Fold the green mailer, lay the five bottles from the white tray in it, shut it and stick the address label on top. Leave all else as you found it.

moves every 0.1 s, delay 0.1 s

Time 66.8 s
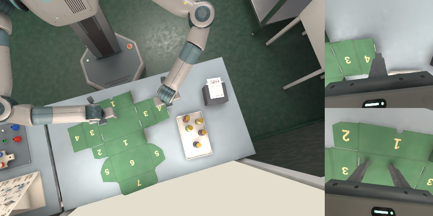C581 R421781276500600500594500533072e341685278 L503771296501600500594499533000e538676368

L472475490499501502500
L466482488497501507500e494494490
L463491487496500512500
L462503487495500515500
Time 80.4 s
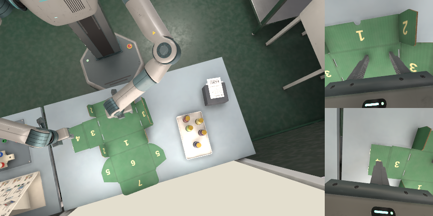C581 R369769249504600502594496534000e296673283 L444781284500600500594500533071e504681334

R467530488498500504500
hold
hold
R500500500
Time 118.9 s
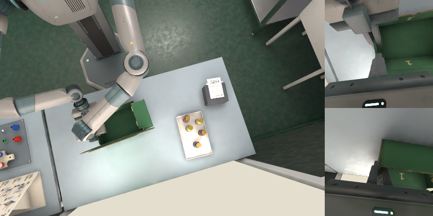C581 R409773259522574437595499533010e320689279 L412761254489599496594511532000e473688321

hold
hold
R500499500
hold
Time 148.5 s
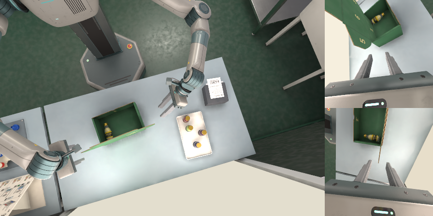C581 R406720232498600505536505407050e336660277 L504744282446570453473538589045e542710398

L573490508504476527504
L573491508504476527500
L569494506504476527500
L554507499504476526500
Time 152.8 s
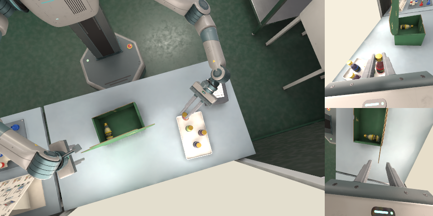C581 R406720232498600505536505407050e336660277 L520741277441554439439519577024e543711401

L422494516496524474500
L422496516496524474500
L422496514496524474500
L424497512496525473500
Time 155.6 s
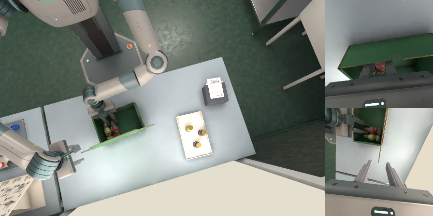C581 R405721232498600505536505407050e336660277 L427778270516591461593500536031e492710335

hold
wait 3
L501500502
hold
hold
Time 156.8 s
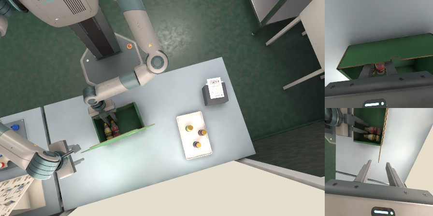C581 R405721232498600505536505407050e336660277 L427777271515591461593500536031e493709335

L507428512501491511500e522473502
L521431514503487515505e535477512
L542447516503484518500e551487529
L560464518503483520505e562494544
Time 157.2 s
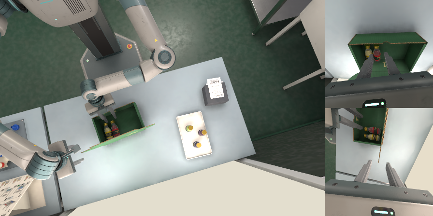C581 R405721232498600505536505407050e336660277 L433753275506593464586513549039e504700338

L572478520503482521500e566501557
L576484520503482521504
L576486518503481522500
L575488516504480523500
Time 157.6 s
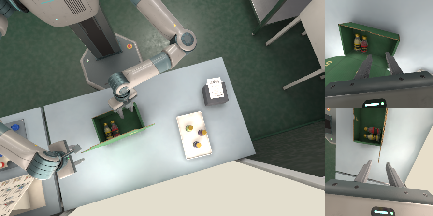C581 R406721232498600505536505407050e336660277 L459747281489594467568531567048e527700360

L574490510504477525500
L572492504504476527500
L568494498504474529500
L565495494504474529503
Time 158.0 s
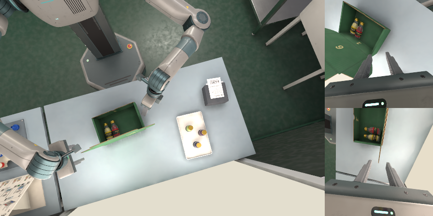C581 R406720232498600505536505407050e336660277 L484744283469589467534543584048e540701382

L563495492504474529500
L562495490504474529500
L562494490504474529500
L562494490504474529500
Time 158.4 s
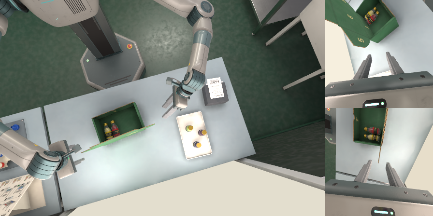C581 R406721232498600505536505407050e336660277 L507743279450576459490542590051e543703392

L563494490504473529500
L563495490504473529500
L562495489504473529500
L559498487504474529500
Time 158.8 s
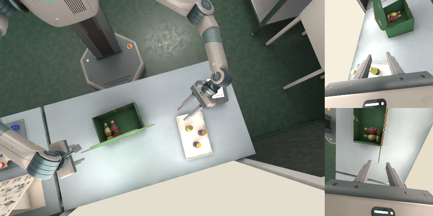C581 R406720232498600505536505407050e336660277 L529741276441559445449526582051e543706394

L545510483504475529500
L529522480504476526500
L513521485503483518500
hold
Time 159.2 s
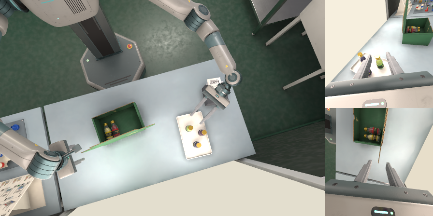C581 R406721232498600505536505407050e336660277 L542747269442544431424501565051e539712391

L500502498
hold
hold
L487513488
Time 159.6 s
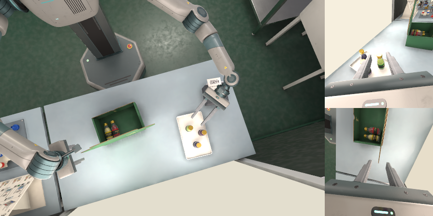C581 R406720232498600505536505407050e336660277 L543748269443542430422500563051e539713391

L477526476
L474530473
L480523479
L488512489
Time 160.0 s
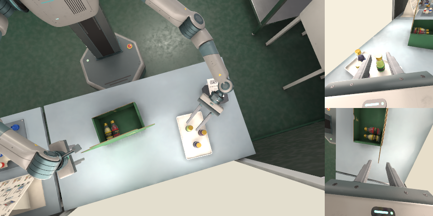C581 R406721232498600505536505407050e336660277 L536757261443542430422500563051e534717383

hold
L498500500
hold
L498499500500500500460
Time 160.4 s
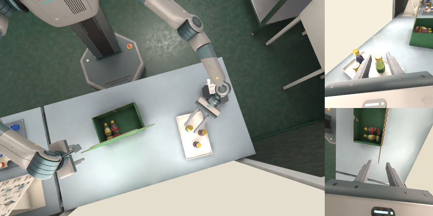C581 R406720232498600505536505407050e336660277 L535758260443543430422500563051e533718382

L498498500500500500460
L498498501500500500460
hold
hold
L499498501
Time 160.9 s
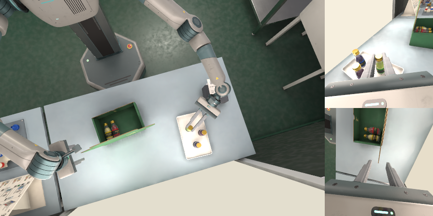C581 R406721232498600505536505407050e336660277 L535758259443543430422499563024e533718382

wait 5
L497497501
hold
hold
hold
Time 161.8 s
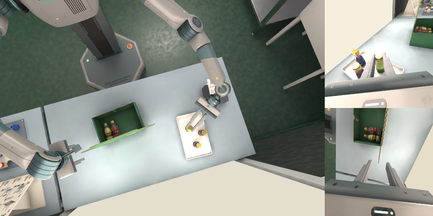C581 R406721232498600505536505407050e336660277 L535758259443543430422500563024e533718382

L497473505498505494500
L493451509498510488500
L479445516497517480500
L460458522496522475500
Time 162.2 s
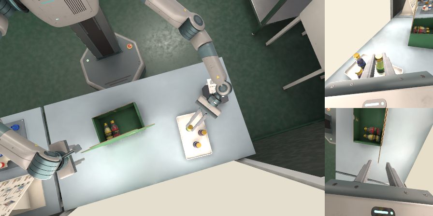C581 R406721232498600505536505407050e336660277 L534748261442546433427507568024e537711385

L444476525496525473500
L437488526496526472500
L434495526496526472500
L434497527496526472500
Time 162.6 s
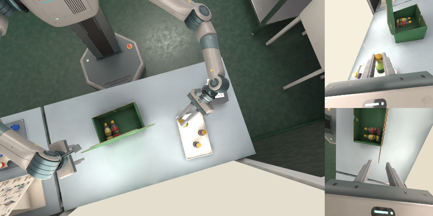C581 R406720232498600505536505407050e336660277 L515740269443563447456531584024e542705389

L434497527496526472500
L434496526496526472500
L435497524496526471500
L436498521496526471500
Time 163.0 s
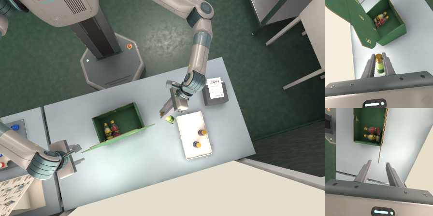C581 R406720232498600505536505407050e336660277 L493740278453579460497544590024e542701386

L438500516496526471500
L440503511496526472500
L443506504496526472500
L444509498496526472500
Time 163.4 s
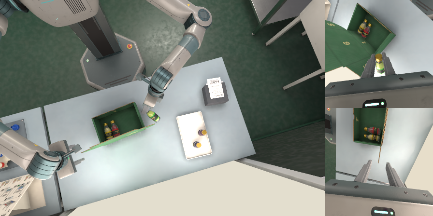C581 R406721232498600505536505407050e336660277 L471741284472590467540542582024e536698372

L445510492495526471500
L446512489495526471500
L447513486495525471500
L448518485496525472500
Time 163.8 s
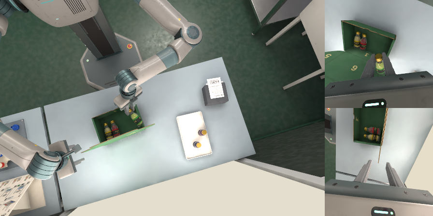C581 R406721232498600505536505407050e336660277 L452745281494594467575526561024e521696351

L454531485496522474500
L462546486496519479500
L477560489497512486500
L490566492
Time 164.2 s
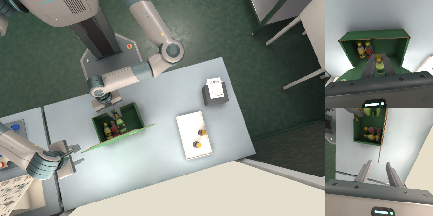C581 R405721232498600505536505407050e336660277 L437757275513592462592502539024e503698337

L499557496
L501541499
L501524501
L501513502
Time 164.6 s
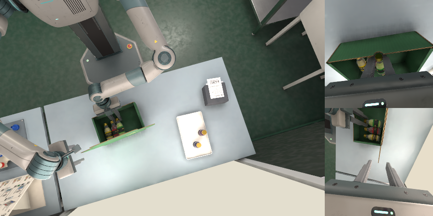C581 R406721232498600505536505407050e336660277 L436776273516591461593499536024e500707339

L500505501
L500502501500500500510
L500500501500500500507
hold
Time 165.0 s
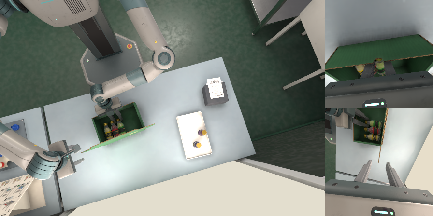C581 R405721232498600505536505407050e336660277 L436779273515591461593500536034e500708339

hold
hold
hold
hold
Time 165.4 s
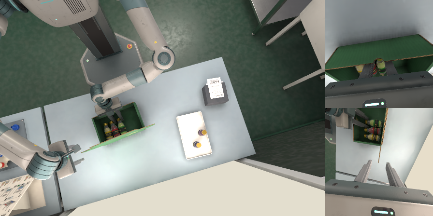C581 R405721232498600505536505407050e336660277 L436779273515591461593500536031e500708339

hold
L502500502
hold
hold
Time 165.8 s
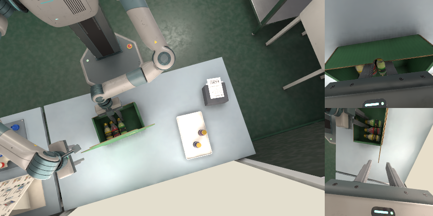C581 R405721232498600505536505407050e336660277 L436779273515591461593500536031e500708339

hold
hold
L498471505500498503500
L498445509500495506503
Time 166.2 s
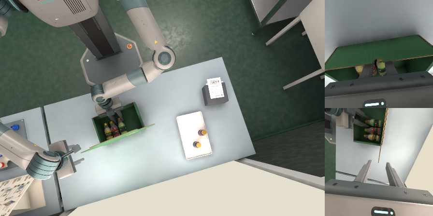C581 R406721232498600505536505407050e336660277 L436777274515591461593500536031e501707339

L506427511500490511500e523473505
L520430512500485516507
L541445513500480521500
L559462514501477525506
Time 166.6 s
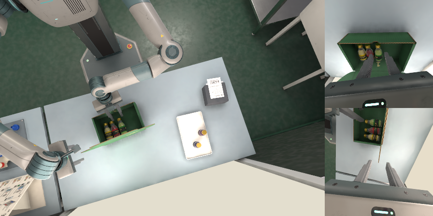C581 R405721232498600505536505407050e336660277 L441754277505593462585516551040e512699344

L570475515501476527500
L575482514501475527503
L575485510500474528500
L574488506500474528500
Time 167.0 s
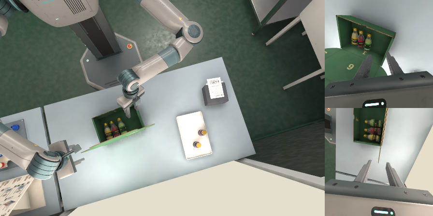C581 R406721232498600505536505407050e336660277 L467746282486592462557539573049e533699368

L572491499500473528500
L571493494500473528500
L570495490500473529500
L569495489500473529500
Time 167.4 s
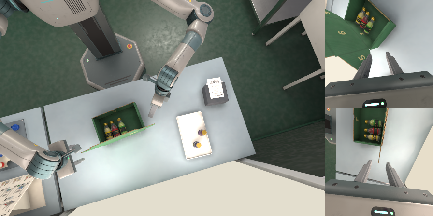C581 R406720232498600505536505407050e336660277 L492744280468584456515551585049e543700389

L569495488500473529500
L569495488500473528500
L570495488500473528500
L570495487500473528500
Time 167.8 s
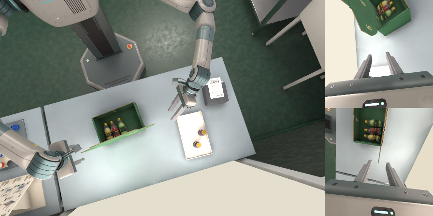C581 R406720232498600505536505407050e336660277 L516743275457571444469547583049e545703398

L571495487500473528500
L570495487500473528500
L570495487500472528500
L567499486500472528500
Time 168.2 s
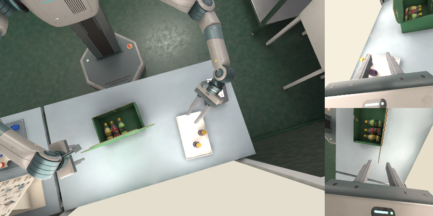C581 R406721232498600505536505407050e336660277 L542741270455555430431528567049e544706399

L553511481500473528500
L537522478500475526500
L518521482500482518500
L507512490
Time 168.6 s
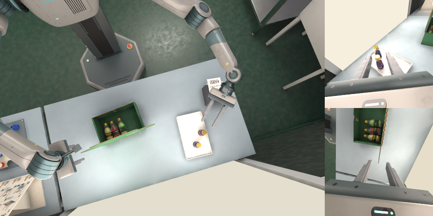C581 R406721232498600505536505407050e336660277 L558747264462543418410502543049e540712393

hold
hold
L497498501
L496501499
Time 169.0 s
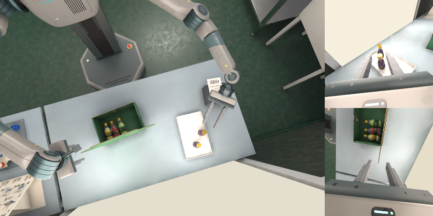C581 R406720232498600505536505407050e336660277 L558748263464542417408500540049e540713393

L491512487
L485525476
L483527472
L486522477
